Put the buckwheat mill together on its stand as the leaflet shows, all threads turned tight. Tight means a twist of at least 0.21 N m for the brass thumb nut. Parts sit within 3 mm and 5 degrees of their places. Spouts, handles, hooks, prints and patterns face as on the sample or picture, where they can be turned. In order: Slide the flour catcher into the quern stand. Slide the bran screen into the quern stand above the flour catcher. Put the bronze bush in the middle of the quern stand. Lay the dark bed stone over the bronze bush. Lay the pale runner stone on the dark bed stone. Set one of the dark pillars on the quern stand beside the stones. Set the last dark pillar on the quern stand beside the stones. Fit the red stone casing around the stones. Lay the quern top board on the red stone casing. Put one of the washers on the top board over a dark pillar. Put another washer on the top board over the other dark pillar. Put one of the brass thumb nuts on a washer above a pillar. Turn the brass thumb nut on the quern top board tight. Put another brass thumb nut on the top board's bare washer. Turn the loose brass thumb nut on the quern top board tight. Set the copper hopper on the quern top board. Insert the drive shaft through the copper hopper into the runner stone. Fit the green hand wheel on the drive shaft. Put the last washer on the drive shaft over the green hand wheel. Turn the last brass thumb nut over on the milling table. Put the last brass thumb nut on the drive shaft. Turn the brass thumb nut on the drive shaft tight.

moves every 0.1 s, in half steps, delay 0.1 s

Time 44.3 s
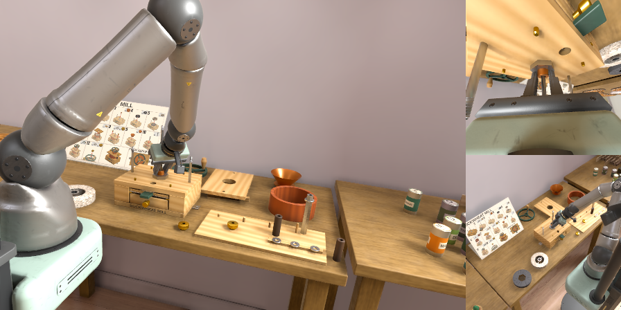C517 R448600504466578553416500446024e471488412

hold
hold
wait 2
R505480492
R512458484
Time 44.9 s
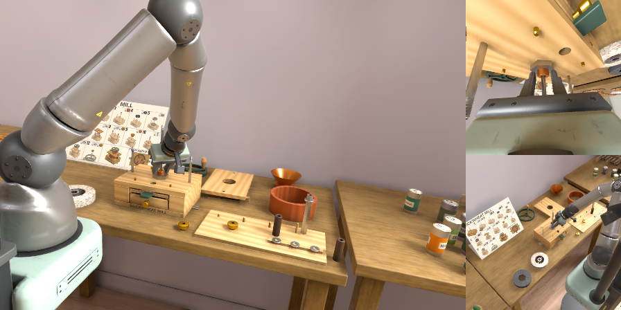C517 R448600504466578553416500446031e469486411

R517438473
R518424468
R494424472495498497500
R462438481490494494500
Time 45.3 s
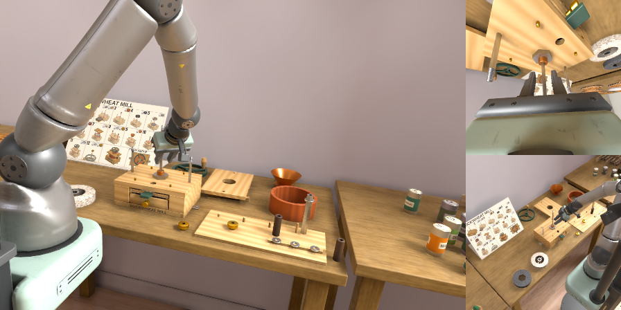C517 R452585498466578553416500446031e454475403

R429476481483492489500
R411512477481492485518
R403532474479490484500
R404536472477490483500
